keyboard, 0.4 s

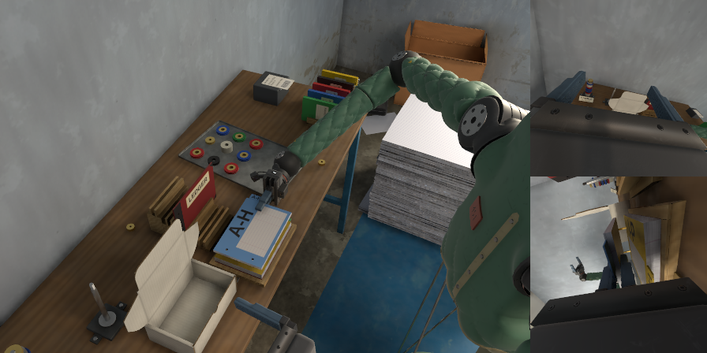R -25 1044 950, -42 5 -91, 2 100 5, 9. L -68 609 309, -85 7 53, 52 -12 85, 110. Base. Camera 1116, -1 69 72, 100 1 0

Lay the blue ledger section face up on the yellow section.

R> f9 w2 i1 x9
